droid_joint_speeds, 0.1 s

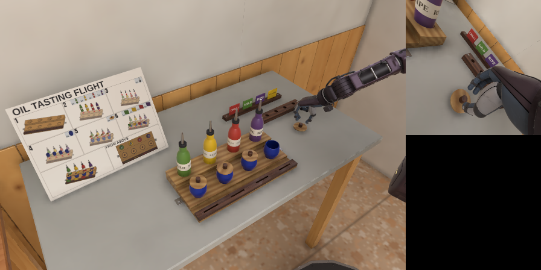R joints 94 67 -121 119 38 -47 73, 472 -248 49, 0 0 -100, 100 6 0, 25, tips 13 20 104, 20 58 105, 5 58 105, -9 34 55, -18 33 50. Torso joints 674. Base. Camera 140 679 766, 51 -55 -66, -73 -68 0

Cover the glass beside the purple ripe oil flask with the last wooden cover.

[-0.23, -0.07, 0.02, -0.13, -0.24, 0.11, 0.16, 0.69, 0.000, 0.000, 0.000, 0.000, 0.000, 0.000, 0.000, 0.000, 0.000, 0.000, 0.000, 0.000, 0.000, 0.000, 0.000, 0.000, 0.000, 0.000, 0.00]
